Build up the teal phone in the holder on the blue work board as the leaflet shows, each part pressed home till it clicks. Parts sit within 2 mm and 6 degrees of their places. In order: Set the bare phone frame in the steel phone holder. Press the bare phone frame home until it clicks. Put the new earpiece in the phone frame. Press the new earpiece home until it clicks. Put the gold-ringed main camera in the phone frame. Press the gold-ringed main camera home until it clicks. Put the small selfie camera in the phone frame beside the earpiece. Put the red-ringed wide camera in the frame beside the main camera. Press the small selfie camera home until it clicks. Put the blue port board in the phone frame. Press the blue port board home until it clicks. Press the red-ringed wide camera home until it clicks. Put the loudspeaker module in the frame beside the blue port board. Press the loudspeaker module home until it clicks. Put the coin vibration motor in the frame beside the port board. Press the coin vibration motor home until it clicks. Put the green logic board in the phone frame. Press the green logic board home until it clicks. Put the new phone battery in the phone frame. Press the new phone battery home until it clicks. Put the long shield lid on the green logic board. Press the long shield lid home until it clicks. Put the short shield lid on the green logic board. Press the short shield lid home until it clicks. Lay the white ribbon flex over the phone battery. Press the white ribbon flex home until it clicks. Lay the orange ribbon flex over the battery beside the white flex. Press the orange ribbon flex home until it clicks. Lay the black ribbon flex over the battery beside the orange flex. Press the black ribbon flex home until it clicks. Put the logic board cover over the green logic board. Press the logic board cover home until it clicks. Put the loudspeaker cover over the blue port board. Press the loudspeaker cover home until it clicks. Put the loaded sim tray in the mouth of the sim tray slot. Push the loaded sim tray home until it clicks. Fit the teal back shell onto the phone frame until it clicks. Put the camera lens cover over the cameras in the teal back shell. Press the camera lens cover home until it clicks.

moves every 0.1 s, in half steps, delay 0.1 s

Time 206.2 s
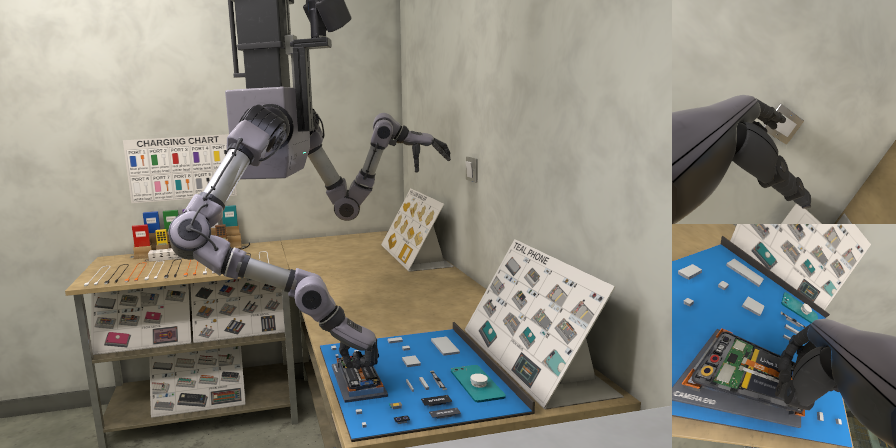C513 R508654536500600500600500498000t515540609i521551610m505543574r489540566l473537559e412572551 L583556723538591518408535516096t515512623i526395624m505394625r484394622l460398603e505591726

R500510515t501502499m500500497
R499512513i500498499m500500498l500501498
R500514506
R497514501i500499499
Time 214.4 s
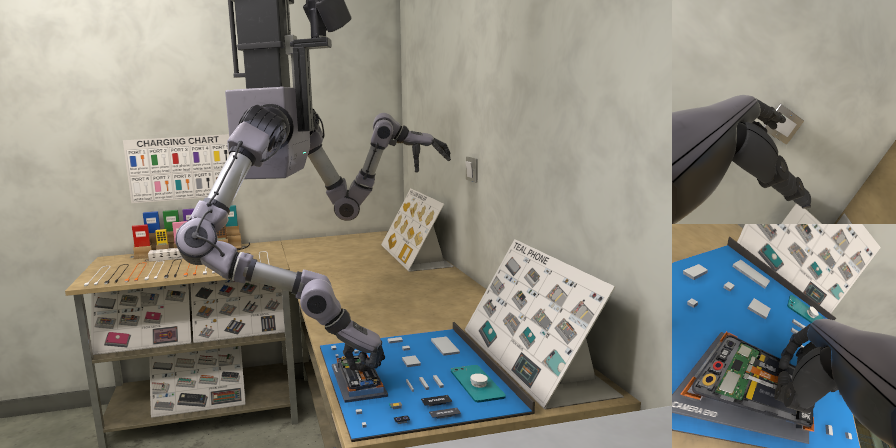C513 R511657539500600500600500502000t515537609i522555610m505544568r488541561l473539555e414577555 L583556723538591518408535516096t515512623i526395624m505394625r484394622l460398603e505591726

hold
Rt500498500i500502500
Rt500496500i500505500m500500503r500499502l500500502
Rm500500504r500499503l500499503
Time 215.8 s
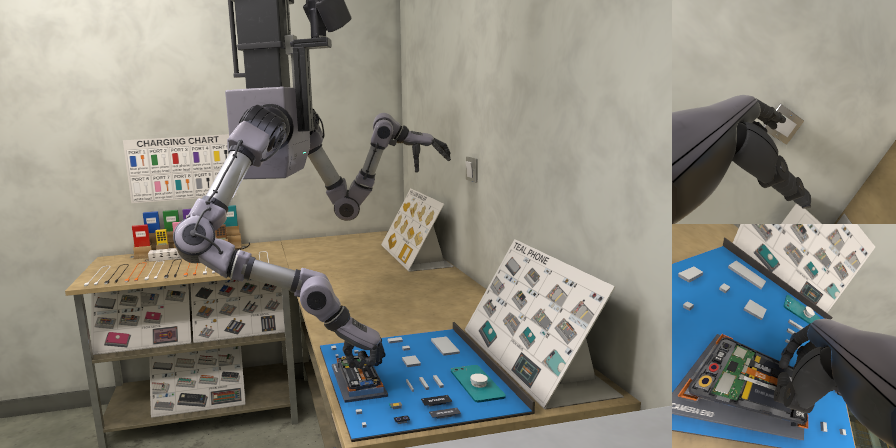C513 R511654537500600500600500498000t515537609i522555610m505543574r489540566l473538559e413575553 L583556723538591518408535516096t515512623i526395624m505394625r484394622l460398603e505591726

R499500497t500503500
Rt500504500
Rt500502500
R500500500t501502498i500497498m500500499r500500499l500500499
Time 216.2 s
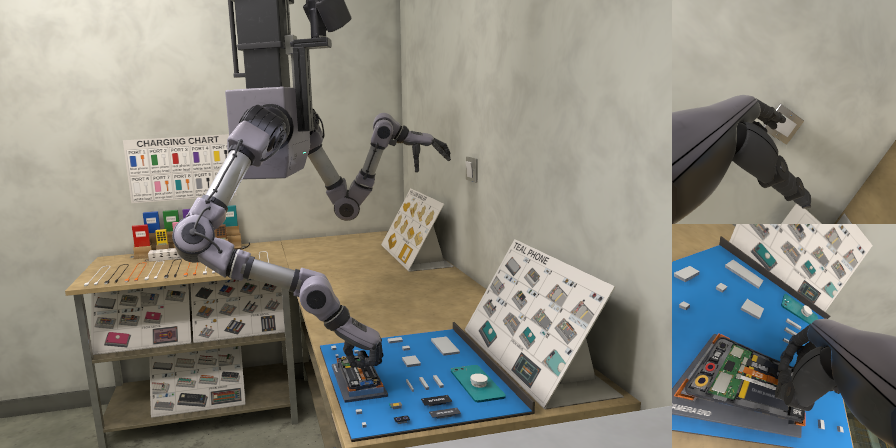C513 R511654537500600500600500498000t515540609i521551610m505543574r489540566l473538559e413574552 L583556723538591518408535516096t515512623i526395624m505394625r484394622l460398603e505591726

Rt501502498m500500497r500500497l500500498
R501504507499502502500l500500498
R500510515i500498499m500500497r500501498l500500498
R501512513
R500512506t500501499
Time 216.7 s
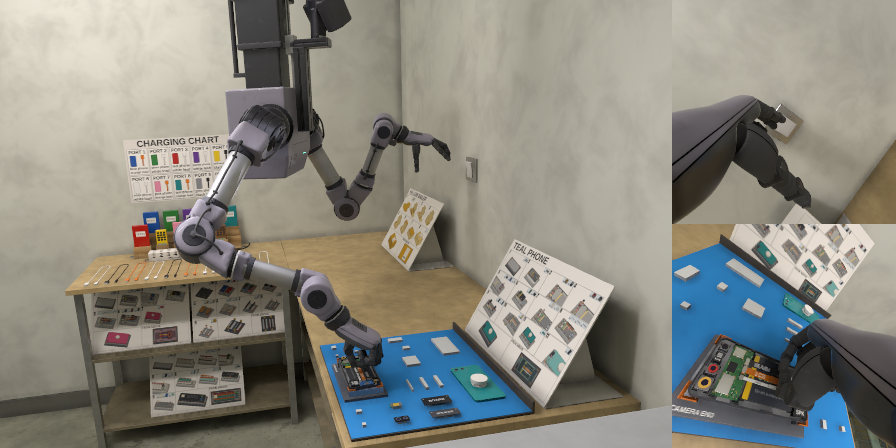C513 R511656539499600500600501497000t515540608i521550609m505543570r489541563l473538557e414577555 L583556723538591518408535516096t515512623i526395624m505394625r484394622l460398603e505591726

R500514500
R497516501m500500501
R495516502i500499500
R492520503
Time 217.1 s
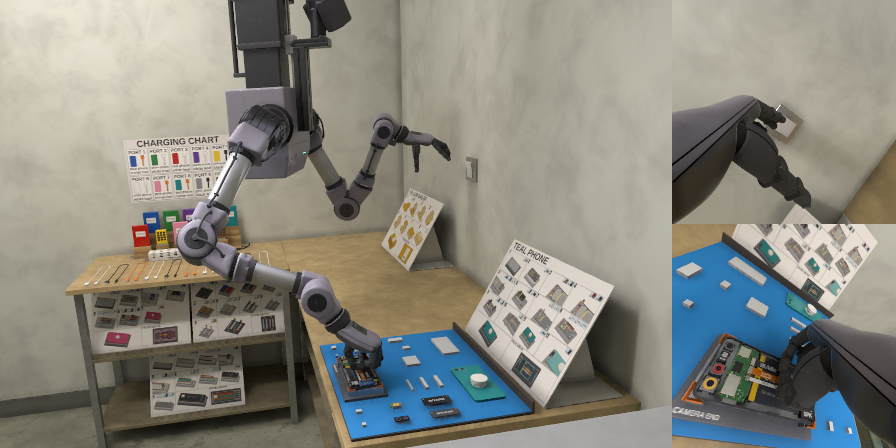C513 R511657539500600500600500497000t515539607i521549608m505543570r489541563l473538556e414578557 L583556723538591518408535516096t515512623i526395624m505394625r484394622l460398603e505591726

Rl500500501
R492518503
hold
hold
R492508503
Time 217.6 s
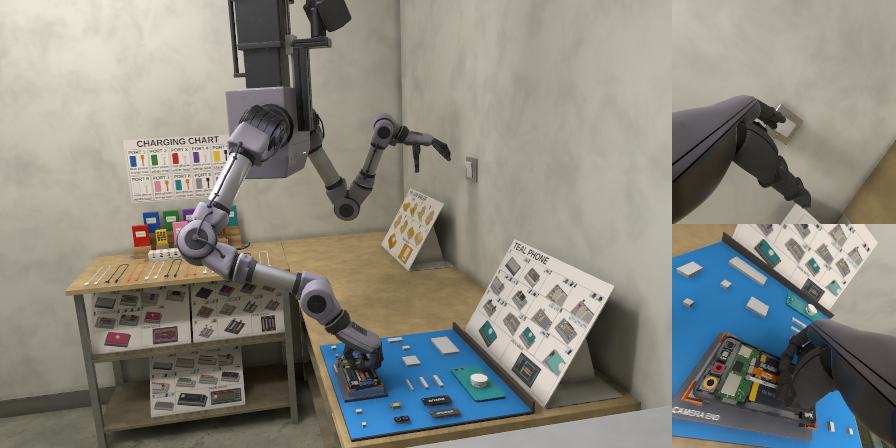C513 R511658539500600500600500498000t515539606i521549608m505543571r489541563l473538557e414578557 L583556723538591518408535516096t515512623i526395624m505394625r484394622l460398603e505591726

R492498503
R495488502r500499501
R497478501
R501470498t501502500
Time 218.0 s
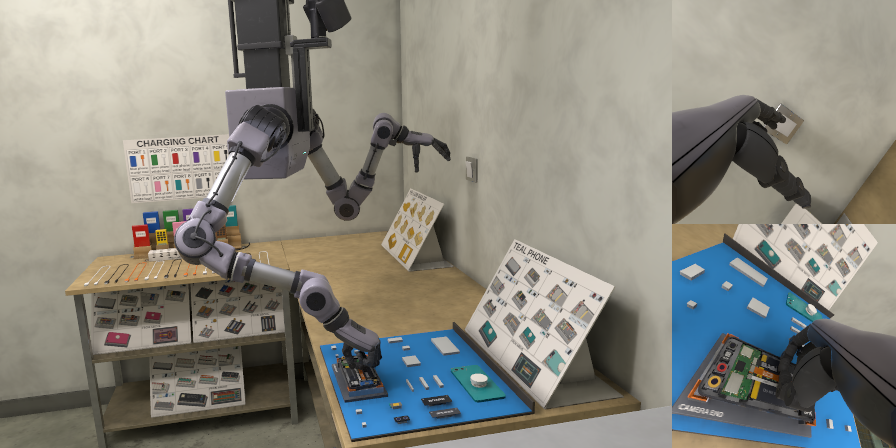C513 R510655540499600500600501497000t515539608i521550609m505543571r489540563l473538557e413576555 L583556723538591518408535516096t515512623i526395624m505394625r484394622l460398603e506591726

R500468500
R500474500
R500482500
hold
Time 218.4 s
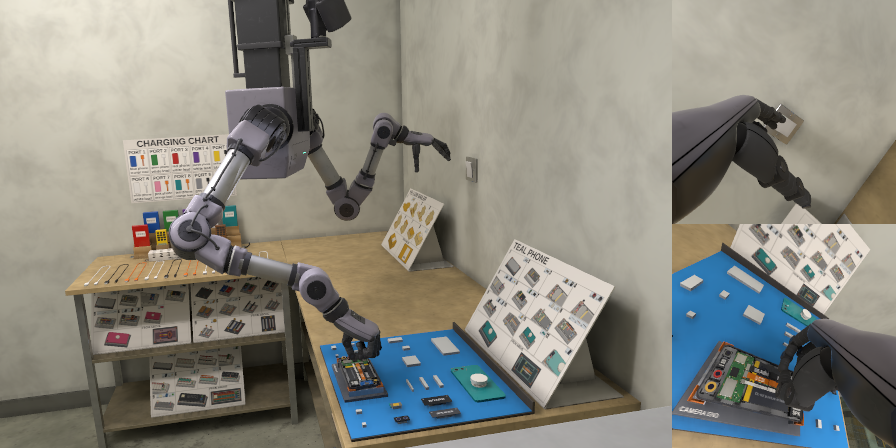C513 R510650539499600500600501497000t515539608i521550610m505543571r489540563l473538557e411572551 L583556723538591518408535516096t515512623i526395624m505394625r484394622l460398603e506591726

hold
hold
Rt500500501i500500502
Rt500494507i501512511m500500501
Rt498477515i502533517m500500502r500500501
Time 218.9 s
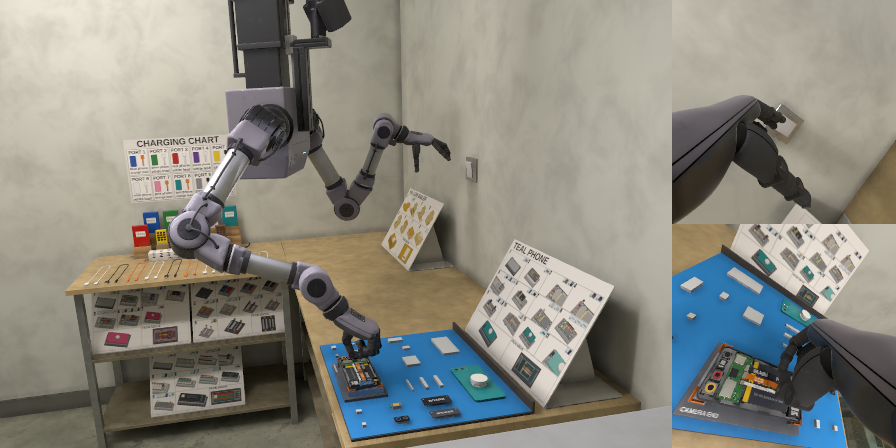C513 R510649539499600500600501497000t515538611i521553614m505543571r489540563l473538557e411572551 L583556723538591518408535516096t515512623i526395624m505394625r484394622l460398603e505591726

Rt500461515i504547512m500500503r500500502l500500501
Rt501459507i504540502r500500502l500500502
hold
Rt501487497r500500501
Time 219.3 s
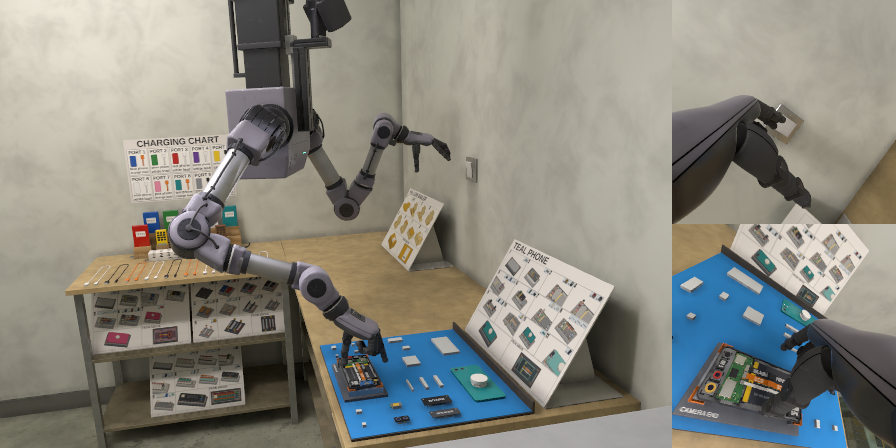C513 R510649539499600500600501497064t515494625i526601626m505543574r489540565l473538559e411572551 L583556723538591518408535516096t515512623i526395624m505394625r484394622l460398603e505591726

Rt500494498
hold
hold
R500498500t500502501i500501500
R506494496t500509501i500498500
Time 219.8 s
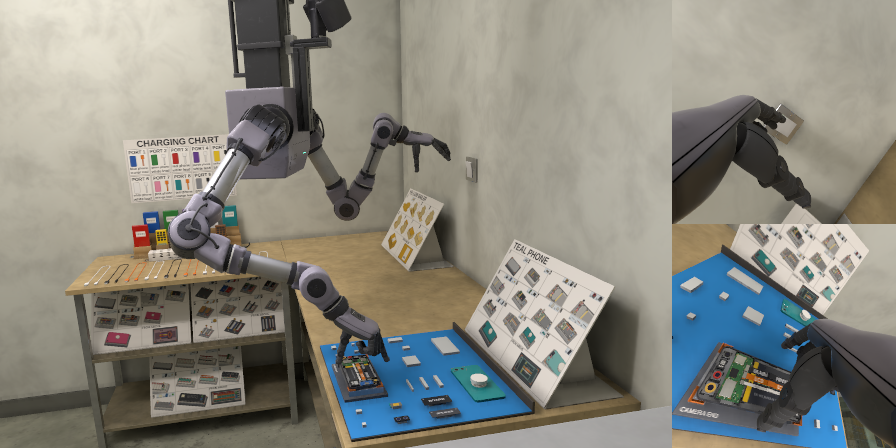C513 R510649539499600500600501497070t515488623i526602626m505543574r489540566l473538559e411571550 L583556723538591518408535516096t515512623i526395624m505394625r484394622l460398603e505591726

R512488492t500512501i500494500
R524486484500498500500t500513501i499491500
R533488477t500505500i499490500
R548492468500496500500t500504500i500496500
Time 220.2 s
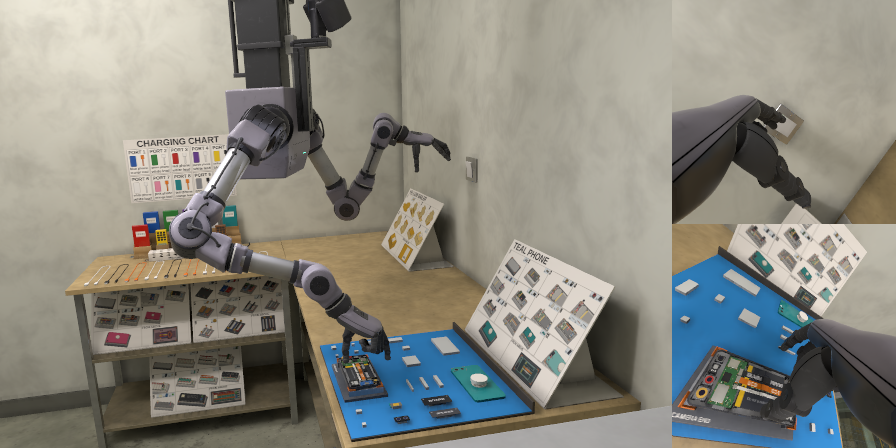C513 R514647537499600500600501498052t515501624i525594626m505543574r489540566l473538559e415571547 L583556723538591518408535516096t515512623i526395624m505394625r484394622l460398603e505591726

R556494462500494500500t500501500
R567496456500494500500t500503500i500499500m500500499r500500499
R575500448500494500500t500501500i500499500m500500501r500500501
R580506446500492500500t500502500r500501500
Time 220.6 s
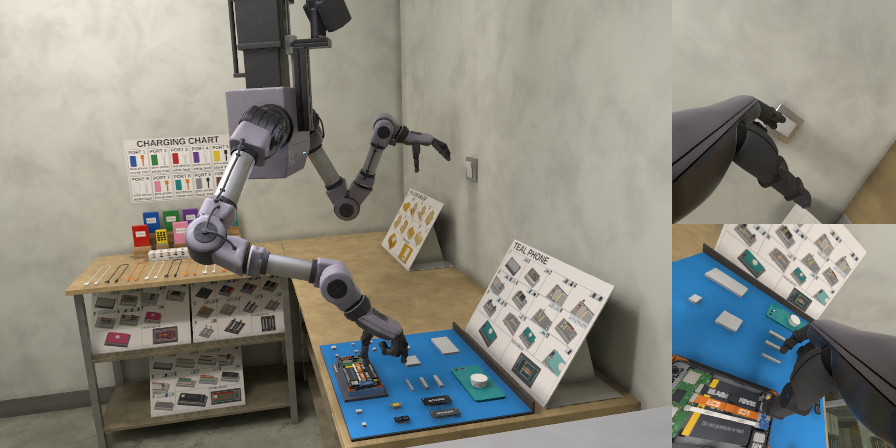C513 R527646528499600500600501502048t515504624i524590626m505543573r489540566l473538559e429577546 L583556723538591518408535516096t515512623i526395624m505394625r484394622l460398603e505591726

R578510445500492500500t500502500i500498500m500500499r500500499l500500499
R575516448500494500500t499500500i500501500m500501500r500500499l500500501
R565520457498496499500t500502500i500498500m500500499l500500499
R550526468498496499500t500499500i500499500m500500501r500500501l500500501
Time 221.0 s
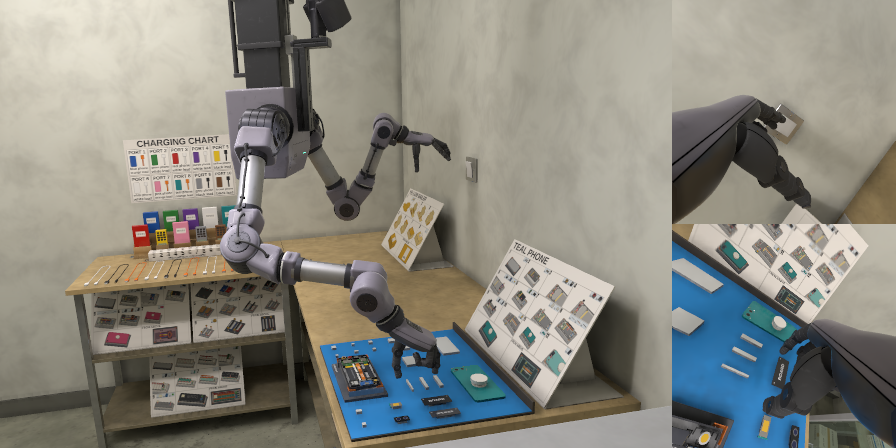C513 R543649517499600501600501507047t515505624i524590626m505544574r489540565l473538559e451582548 L583556723538591518408535516096t515512623i526395624m505394625r484394622l460398603e505591726

R535528477t500499500
R518522488
R507516494
R502512496
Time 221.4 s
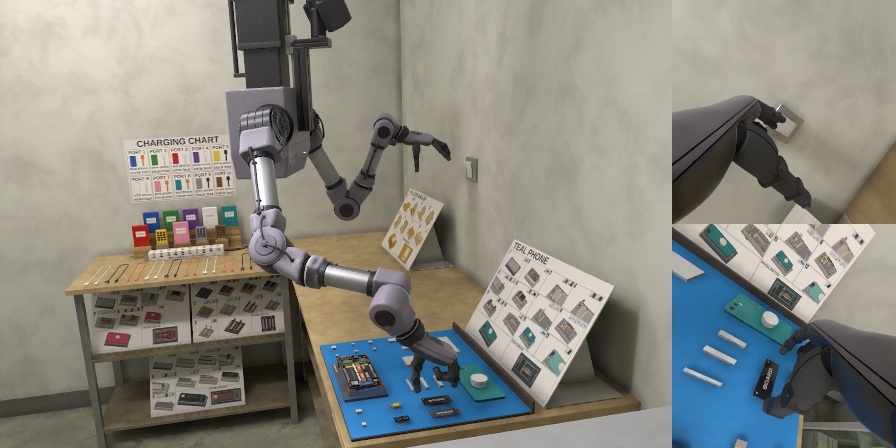C513 R549654513499600500600501509047t515505624i524588626m505544574r489540566l473538560e461583550 L583556723538591518408535516096t515512623i526395624m505394625r484394622l460398603e505591726

hold
R500502500
hold
hold
hold
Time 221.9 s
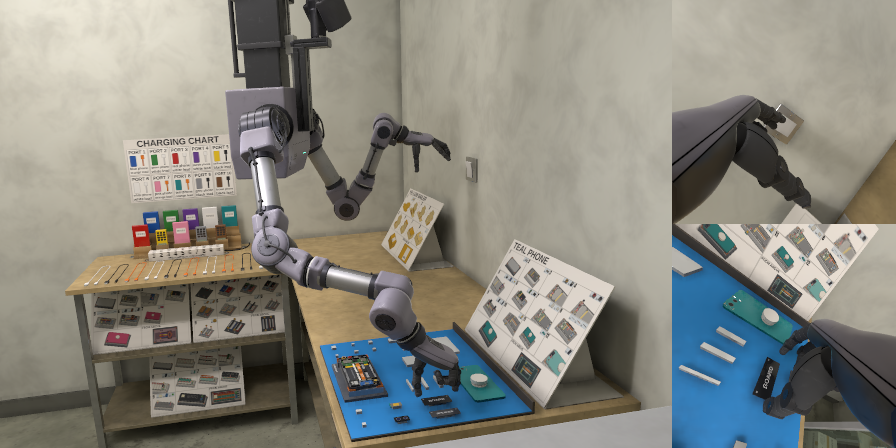C513 R549655512499600500600501509047t515505624i524588626m505544574r489540566l473538560e461583550 L583556723538591518408535516096t515512623i526395624m505394625r484394622l460398603e505591726

hold
R500512504
R500526506
R500528506
R498522504
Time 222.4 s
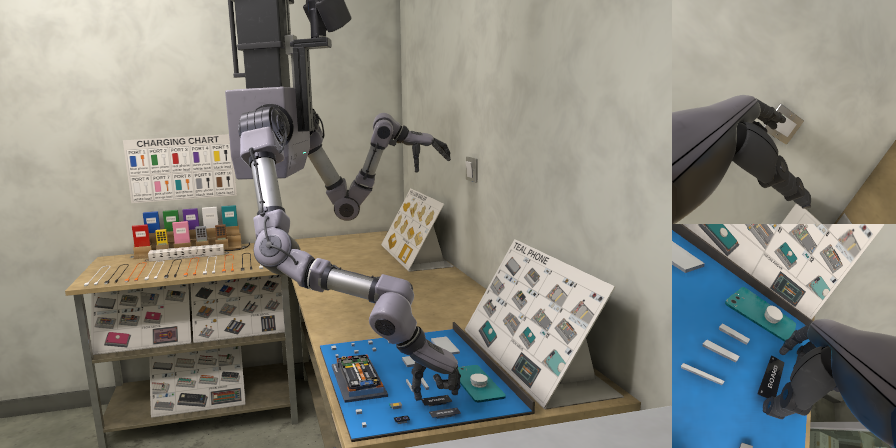C513 R549659513499600500600501509047t515505624i524588626m505544574r489540566l473538560e463584552 L583556723538591518408535516096t515512623i526395624m505394625r484394622l460398603e505591726

R499516502
R500510500
R501504498
R498504499500500500500
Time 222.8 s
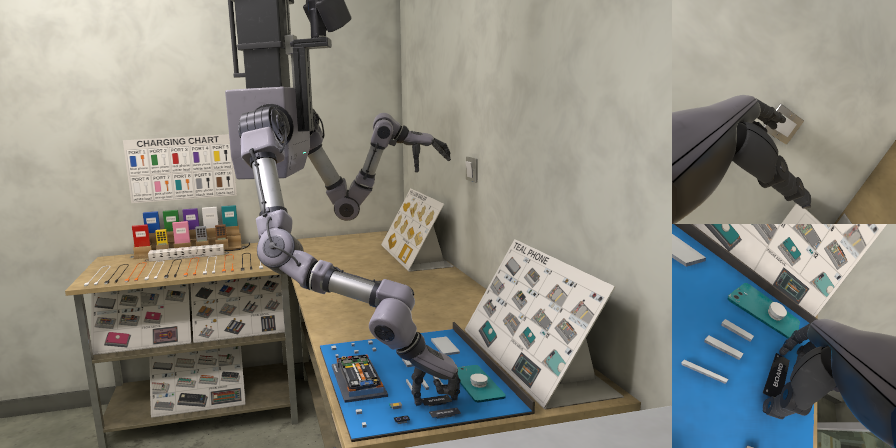C513 R550661513500600500600500509046t515505624i524588626m505544574r489540566l473538560e464584553 L583556723538591518408535516096t515512623i526395624m505394625r484394622l460398603e505591726

Ri500501500
Rt500501500i500499500
Rt500504500i500495500
hold
Rt500504500
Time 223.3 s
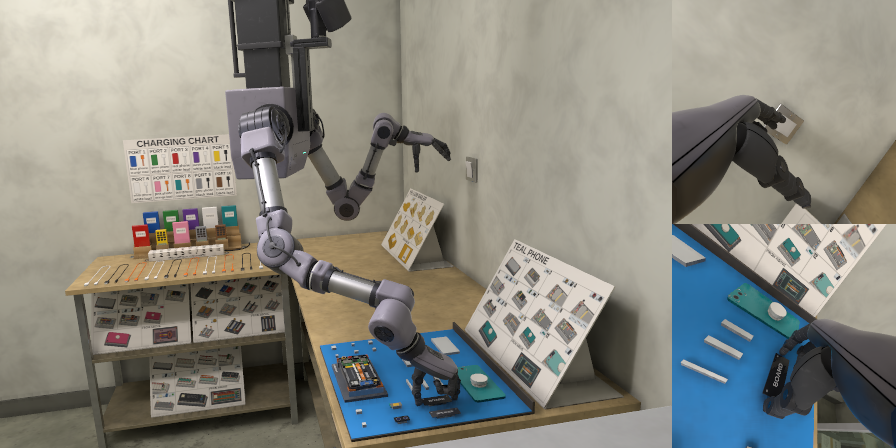C513 R550661513500600500600500509043t515507624i524586626m505544574r489540566l473538560e464584553 L583556723538591518408535516096t515512623i526395624m505394625r484394622l460398603e505591726

Rt500504500i500495500
hold
Rt500503500i500495500
Rt500501500i500498500m500500499r500500499l500500499
R497502501m500500498r500500498l500500498
R497496501
R495486502m500500498
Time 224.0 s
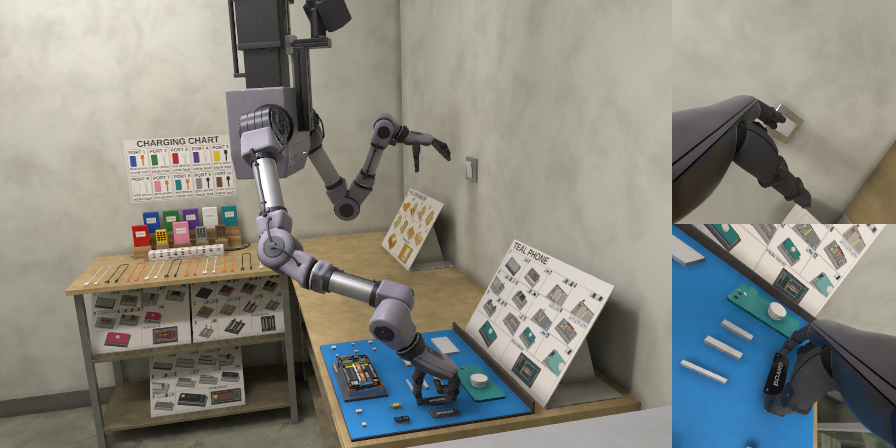C513 R549661514500600500600500509041t515508624i524585626m505544573r489540565l473538558e463584553 L583556723538591518408535516096t515512623i526395624m505394625r484394622l460398603e505591726

R491474505i500498500r500500499l500500499
R485466511
R471460523
R456460534
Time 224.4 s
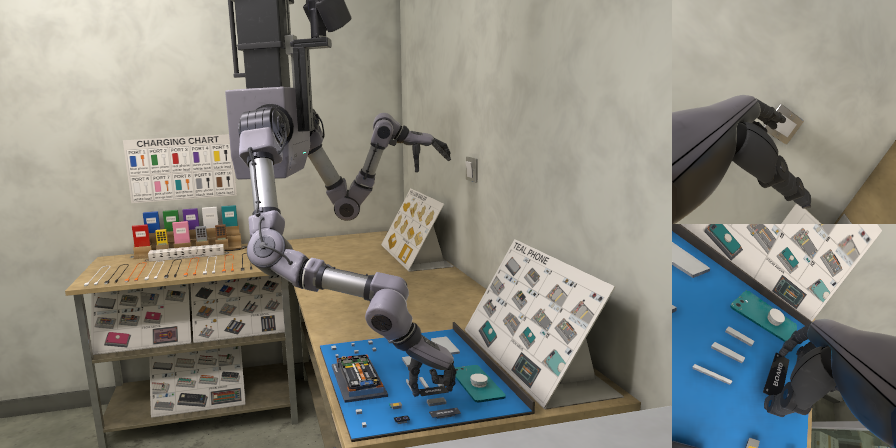C513 R546654516500600500600500509041t515508624i524584626m505544572r489540564l473538557e454584551 L583556723538591518408535516096t515512623i526395624m505394625r484394622l460398603e505591726

R442466548
R431470558
R424478564
R420484569
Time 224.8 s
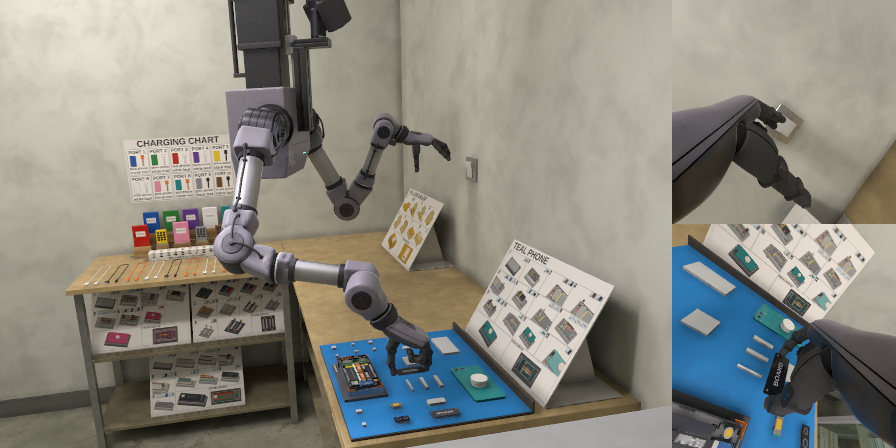C513 R532647528500600499600500509041t515508624i524584626m505544572r489540564l473538557e433580548 L583556723538591518408535516096t515512623i526395624m505394625r484394622l460398603e505591726

R418492570
R418498568
R422506565
R430512560
